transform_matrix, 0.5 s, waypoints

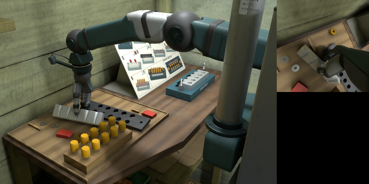R -17 675 42, -57 -24 -79, 76 23 -61, 4, tips 16 34 124, 16 64 125, 6 43 74. Base. Camera -566 45 515, 74 51 -44, 58 -82 1
matrix: -0.327 0.757 -0.566 -0.017 0.943 0.228 -0.241 0.675 -0.054 -0.613 -0.788 0.042; gripper: 0.004; thumb: 0.016 0.034 0.124; index: 0.016 0.064 0.125; middle: 0.006 0.043 0.074
base: 0.000 0.000 0.000

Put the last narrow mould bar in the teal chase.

matrix: -0.327 0.757 -0.565 -0.016 0.943 0.228 -0.241 0.676 -0.054 -0.612 -0.789 0.047; gripper: 0.000; thumb: 0.016 0.046 0.119; index: 0.018 0.048 0.120; middle: 0.007 0.043 0.069
